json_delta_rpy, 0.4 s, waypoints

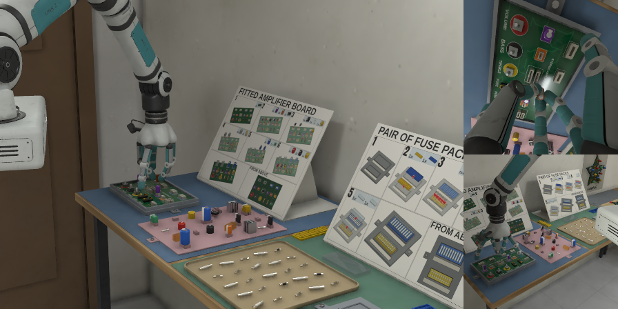R 443 464 54, 0 -1 -100, 96 -28 1, 6, tips 0 -11 146, 90 -29 145, 7 9 147, -7 9 146, -89 -29 145. Base. Camera 214 -1444 650, 21 94 -27, 98 -22 0

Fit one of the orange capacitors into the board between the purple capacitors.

{"arm": {"position": {"x": -34.3, "y": 39.8, "z": -6.4}, "rotation": {"roll": 0.3, "pitch": 0.2, "yaw": 0.0}, "grip": 0.03, "thumb": {"thumb_x": 0.0, "thumb_y": 21.9, "thumb_z": -15.4}, "index": {"index_x": 0.0, "index_y": 0.1, "index_z": -0.2}, "middle": {"middle_x": -13.1, "middle_y": -17.4, "middle_z": -13.7}, "ring": {"ring_x": 12.6, "ring_y": -17.4, "ring_z": -13.6}, "little": {"little_x": -0.5, "little_y": -0.6, "little_z": -0.7}}, "base": {"forward": -0.1, "left": 0.1, "turn_left": 0.0}}
